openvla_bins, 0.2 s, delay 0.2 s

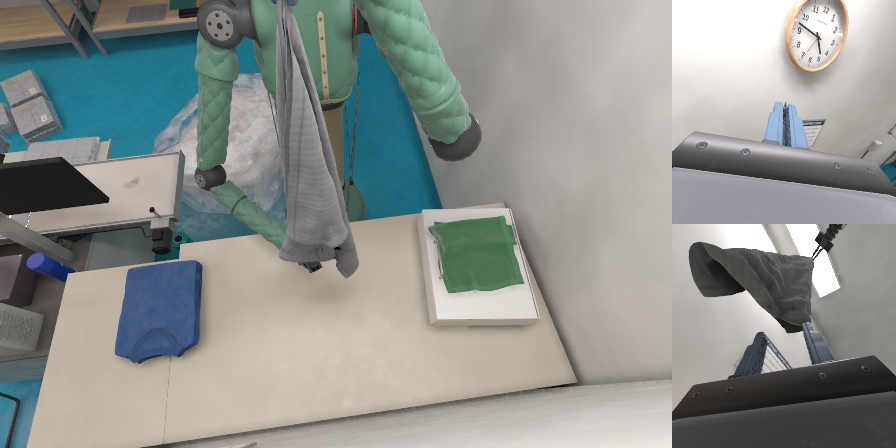R -86 97 1097, 6 -13 -99, -45 -89 9, 50. L -52 -241 354, -24 86 -44, -97 -20 13, 5. Base. Camera 1313, -3 -46 -89

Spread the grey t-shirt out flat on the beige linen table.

133 130 120 110 125 148 115 127 125 121 128 128 128 16 128 128 128
